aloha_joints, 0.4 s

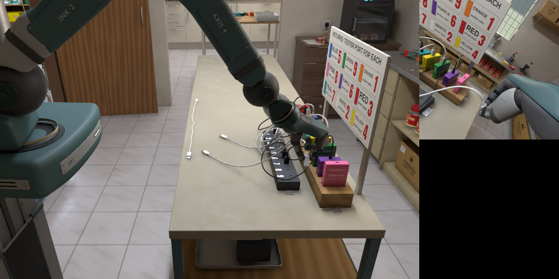R joints -14 41 106 -9 15, 649 175 210, 7 17 -98, 100 5 8, 1, tips 16 36 125, 16 58 126, 6 45 63. Torso joints 800. Base. Camera 473 -588 639, -8 89 -45, 100 8 -1
[-0.251, 0.708, 1.843, -0.150, 0.257, 0.01, 0.016, 0.036, 0.125, 0.016, 0.058, 0.126, 0.006, 0.045, 0.063, 0.800, 0.000, 0.000, 0.000]

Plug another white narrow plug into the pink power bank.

[-0.315, 0.846, 1.536, -0.017, 0.327, 0.00, 0.019, 0.054, 0.119, 0.019, 0.040, 0.119, 0.006, 0.045, 0.063, 0.800, 0.000, 0.000, 0.000]
